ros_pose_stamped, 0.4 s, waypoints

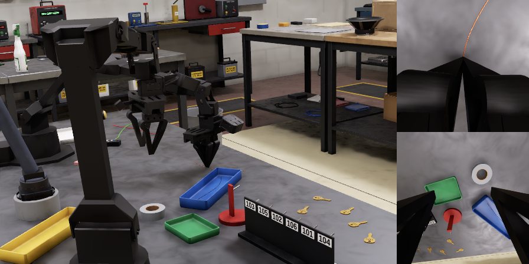R 215 -206 179, -2 -1 -100, 3 100 -1, 66. L 463 86 12, 1 -1 -100, 88 48 0, 0. Camera -95 -1285 497, 35 90 -26, 92 -38 -6
right_pose: {position: {x: 0.2151, y: -0.2057, z: 0.1789}, orientation: {x: -0.017, y: -1.000, z: 0.005, w: 0.011}}
right_gripper: {position: 0.0660}
left_pose: {position: {x: 0.4627, y: 0.0863, z: 0.0122}, orientation: {x: 0.508, y: 0.861, z: -0.003, w: 0.006}}
left_gripper: {position: 0.0000}

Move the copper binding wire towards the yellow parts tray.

right_pose: {position: {x: 0.2152, y: -0.2055, z: 0.1789}, orientation: {x: -0.017, y: -1.000, z: 0.005, w: 0.011}}
left_pose: {position: {x: 0.4526, y: 0.0843, z: 0.0352}, orientation: {x: 0.512, y: 0.859, z: -0.002, w: 0.000}}
